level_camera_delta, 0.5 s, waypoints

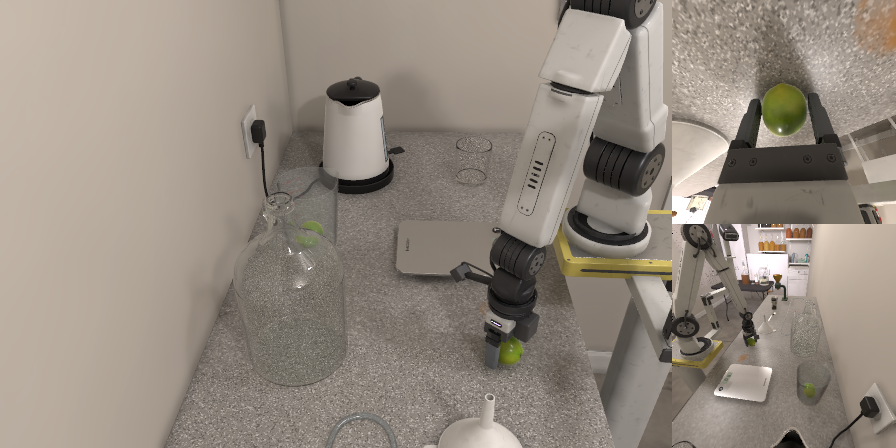R 224 700 628, 0 100 0, 70 0 71, 53. Camera 720, -3 58 81, 100 5 0

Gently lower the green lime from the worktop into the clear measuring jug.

R500500500500500500494
